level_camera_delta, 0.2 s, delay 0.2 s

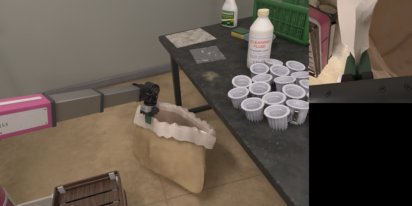R -142 807 1041, -20 96 -18, 69 27 67, 2. Camera 1263, -8 55 83, 99 14 0

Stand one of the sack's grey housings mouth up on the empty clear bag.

R481516482504500495498
